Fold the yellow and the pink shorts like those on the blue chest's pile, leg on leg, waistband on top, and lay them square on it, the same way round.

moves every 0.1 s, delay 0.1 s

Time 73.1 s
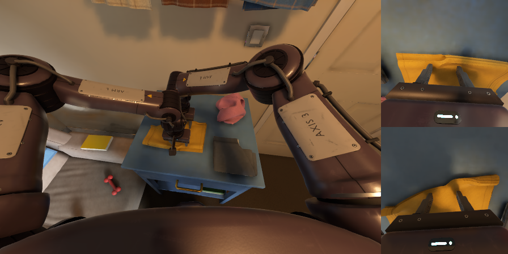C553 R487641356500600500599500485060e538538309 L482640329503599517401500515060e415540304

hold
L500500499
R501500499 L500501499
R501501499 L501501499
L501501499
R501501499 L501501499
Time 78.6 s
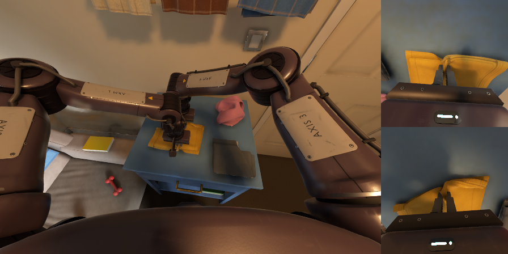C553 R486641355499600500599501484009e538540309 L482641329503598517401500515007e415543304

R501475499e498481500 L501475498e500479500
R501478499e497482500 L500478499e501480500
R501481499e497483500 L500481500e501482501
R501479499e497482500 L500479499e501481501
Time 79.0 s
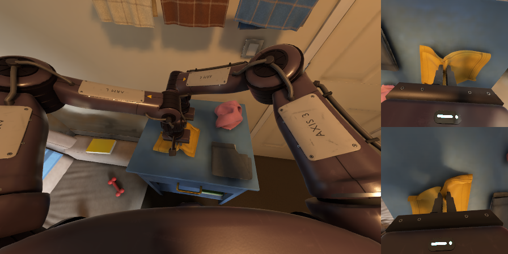C553 R486641355499600500599501484009e538538309 L482640329503598517401500515007e415541304

R501477499e497481500 L501478499e501480501
R501477499e497481500 L501477499e501479501
R501477499e497481500 L501477498e501479500
R501480499e497482500 L500479498e501480500
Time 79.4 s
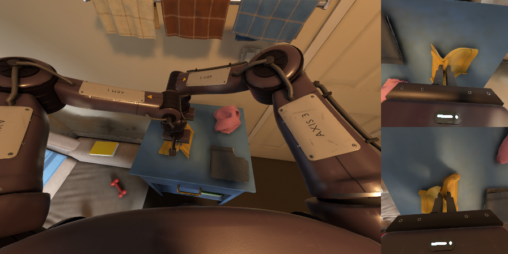C553 R486640356499600500599501484009e538538309 L482640329503598517401500515007e415541304

R501479499e497482500 L500479499e501481500
R501479499e497483500 L501480499e501481501
R501478499e497482500 L501478499e501480501
R501479498e497482500 L500478498e501480501
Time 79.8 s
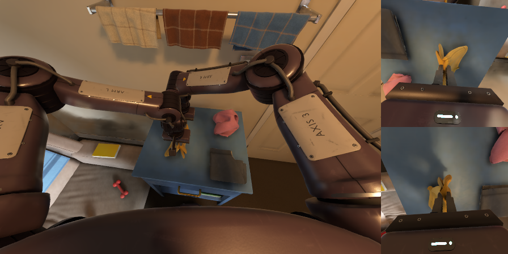C553 R486641355499600500599501484009e538538309 L482640328503598517401500515007e415541304

R501479498e497481500 L500478498e501480500
R501481499e497484500 L501481498e502482501
R501485499e496487500 L501485499e502484502
R501491499e496493500 L500492499e503490502
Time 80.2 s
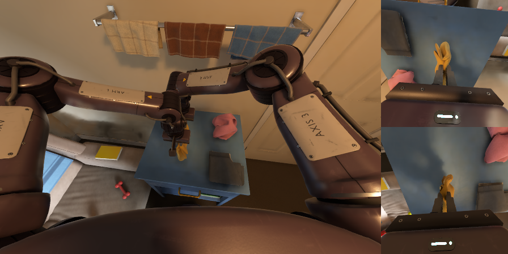C553 R486642355499600500599501484009e538539309 L482642328503598517401500515007e415542305

Le502497501
hold
L501498499
hold
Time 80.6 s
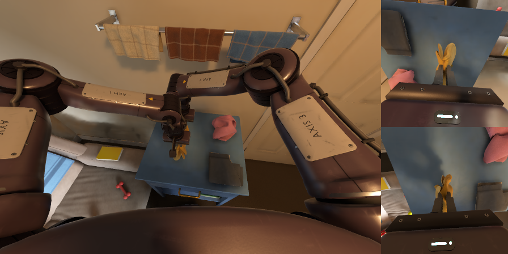C553 R486643355499600500599501484009e538540309 L482643328503598517401500515007e415542304

hold
hold
hold
hold
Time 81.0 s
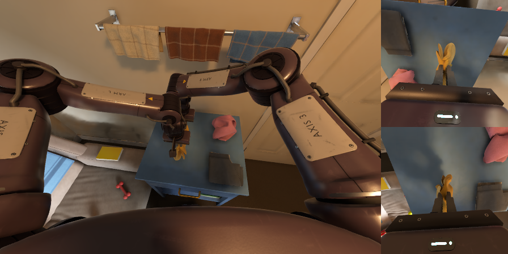C553 R486643355499600500599501484009e538540309 L482643328503598517401500515007e415542305

hold
hold
hold
hold
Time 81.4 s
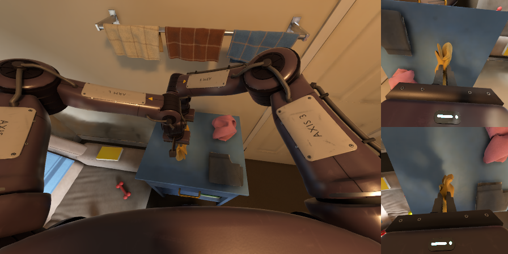C553 R486643355499600500599501484009e538540309 L482643328503598517401500515007e415542304

hold
hold
hold
hold
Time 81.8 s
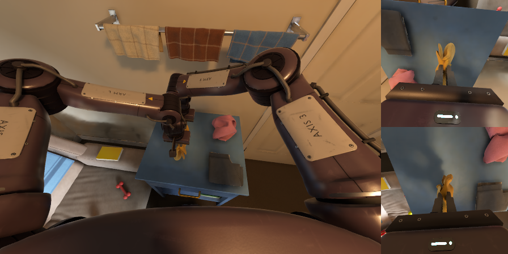C553 R486643355499600500599501484009e538540309 L482643328503598517401500515007e415542305

hold
R505498498501502500500 L503498498500503500500
R510497497501505500500 L506496498500506500500
R514496496500507500500 L508495498500507500500
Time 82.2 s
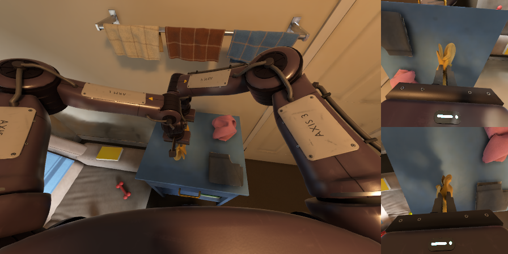C553 R488642355500600501598501481009e541539309 L483642328504598517402500519007e416542305

R515496496500508500500 L509496498500507500500
R516496496500508500500 L509496498500508500500
R517496496500508500500 L508496498500509500500
R517496496500509500500 L508495499500509500500
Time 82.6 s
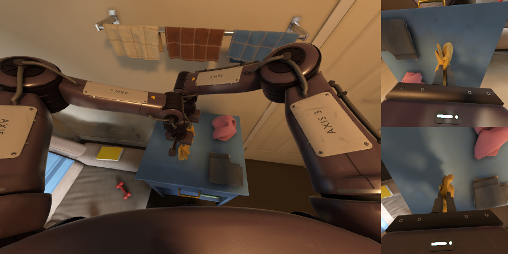C553 R495641354500600501595501469009e547537310 L487641328506598516405500531007e417541305

R518495495500510500500 L509495499500509500500
R519495495500510500500 L510496498500510500500
R520496494500511500500 L511496498500511500500
R521496494500511500500 L511495499500511500500
